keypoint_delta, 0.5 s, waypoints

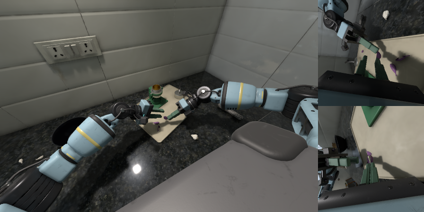R 60 462 374, -78 61 -18, 52 78 36, 0. L 7 427 373, 81 47 35, -37 88 -31, 24. Base. Head -27 45. Camera 514, 0 71 71, 100 0 0

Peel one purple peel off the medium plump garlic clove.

R504514521487457470480454458 L510506464476506534463509551 B500500500
